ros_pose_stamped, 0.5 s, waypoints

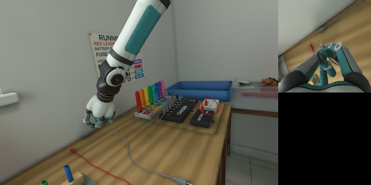R 767 212 85, 58 4 -81, -81 -3 -58, 23, tips 0 31 92, 11 -1 142, 10 -6 122, 7 -15 110, -11 -1 143. Base. Camera 308 489 319, 59 -77 -24, -80 -58 -13
pose: {position: {x: 0.7667, y: 0.2116, z: 0.0848}, orientation: {x: -0.688, y: 0.658, z: -0.207, w: 0.225}}
gripper: {position: 0.0233}
thumb: {thumb_x: 0.0000, thumb_y: 0.0308, thumb_z: 0.0923}
index: {index_x: 0.0113, index_y: -0.0011, index_z: 0.1420}
middle: {middle_x: 0.0097, middle_y: -0.0060, middle_z: 0.1217}
ring: {ring_x: 0.0070, ring_y: -0.0153, ring_z: 0.1104}
little: {little_x: -0.0111, little_y: -0.0013, little_z: 0.1427}
base: {forward: 0.0000, left: 0.0000, turn_left: 0.000}

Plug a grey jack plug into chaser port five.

pose: {position: {x: 0.6932, y: 0.1397, z: 0.1556}, orientation: {x: -0.502, y: 0.824, z: -0.154, w: 0.213}}
gripper: {position: 0.0239}
thumb: {thumb_x: 0.0000, thumb_y: 0.0276, thumb_z: 0.1000}
index: {index_x: 0.0003, index_y: -0.0006, index_z: 0.1356}
middle: {middle_x: 0.0062, middle_y: -0.0091, middle_z: 0.1165}
ring: {ring_x: 0.0129, ring_y: -0.0179, ring_z: 0.0996}
little: {little_x: 0.0015, little_y: 0.0006, little_z: 0.1350}
base: {forward: 0.0000, left: -0.0001, turn_left: 0.000}
